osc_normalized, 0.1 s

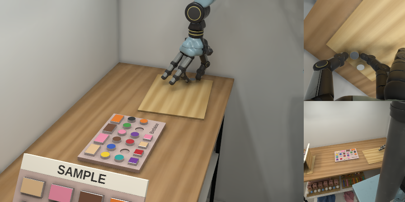R 528 -390 34, -1 1 -100, 82 57 0, 34, tips 0 -29 176, 30 123 159, 0 27 178, -30 123 159. Camera 583 1146 694, 7 -89 -46, -100 -9 3

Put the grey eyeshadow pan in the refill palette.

[0.001, -0.001, -0.006, 0.000, 0.000, 0.000, 0.56, 0.000, 0.000, 0.000, 0.000, 0.000, 0.000, 0.000, 0.000, 0.000, 0.000, 0.000, 0.000]
